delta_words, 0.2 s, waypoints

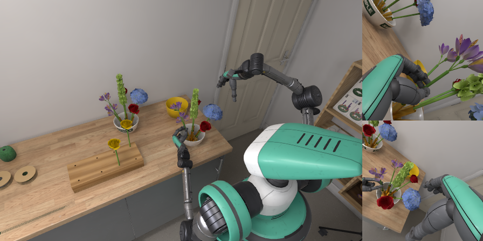R 240 605 834, 0 100 0, -47 0 88, 96, tips 15 -12 123, 21 106 124, 4 106 125, -13 107 122, -28 104 102. L 68 930 904, 47 -15 87, 87 -10 -49, 2, tips 14 -37 124, 24 -54 125, 6 -54 125, -10 -43 56, -22 -42 52. Base. Camera 1091, 3 69 72, 100 -5 0

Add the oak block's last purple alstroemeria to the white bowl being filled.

R right 0 L right 4 down 14 away 3 tipaway 0 close 2t500495499i499502500m500502499r500500500l500500500 B500500500
